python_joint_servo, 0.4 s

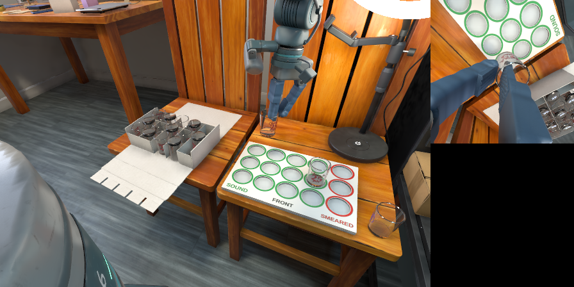R joints -24 67 73 4 46 -54, 607 273 574, -12 1 -99, -96 26 11, 8. Torso joints 32. Base. Camera 249 -139 901, 31 72 -62, 90 -44 -7
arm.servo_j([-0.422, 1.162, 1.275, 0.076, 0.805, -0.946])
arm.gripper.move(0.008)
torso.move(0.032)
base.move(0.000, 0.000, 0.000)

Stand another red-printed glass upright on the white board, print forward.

arm.servo_j([-0.234, 1.210, 1.181, 0.124, 0.795, -0.492])
arm.gripper.move(0.006)
